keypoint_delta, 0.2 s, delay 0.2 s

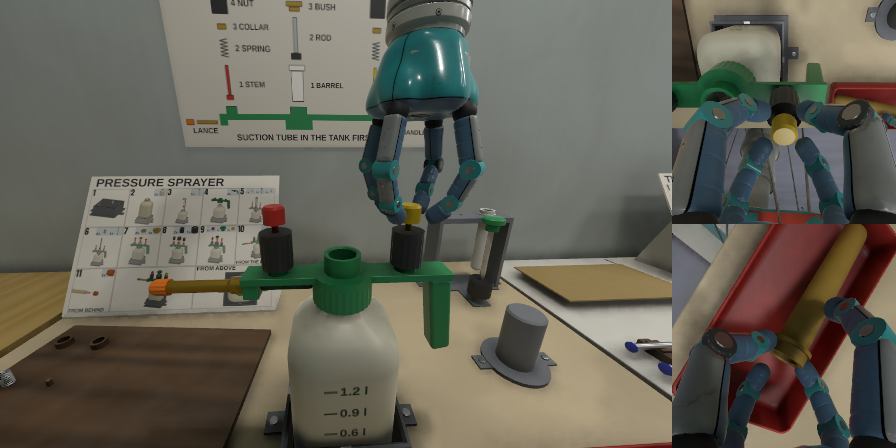R 333 259 105, -46 89 4, 10 1 100, 25, tips 0 -16 122, 47 0 127, 0 22 124, -25 0 124. L 68 48 211, 0 100 -1, 67 1 74, 31, tips 0 22 123, 22 0 123, 0 -22 123, -22 0 123. Base. Head 2 17. Camera 320, 0 30 96, 100 0 0

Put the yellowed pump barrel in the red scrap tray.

R498511500503501516500501485t500512494i500500500m500484493r500500500 L500500500503500504497500497t500500500i500500500m500500500r500500500 B500500500
